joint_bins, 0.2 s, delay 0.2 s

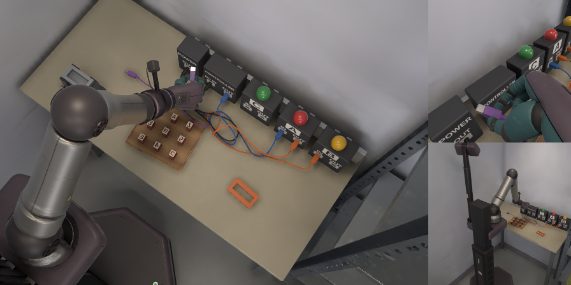R joints 5 42 7 116 31 -35 39, 619 -5 166, 59 36 -72, 51 -86 -1, 3, tips 17 34 124, 16 59 125, 7 45 63, -10 43 56, -22 41 51. Torso joints 803. Camera 183 -386 1461, 24 16 -96, 58 -81 0

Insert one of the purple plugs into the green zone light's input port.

121 137 110 116 158 138 116 0 128 127 129 128 129 128 128 127 130 128 127 130 129 127 129 128
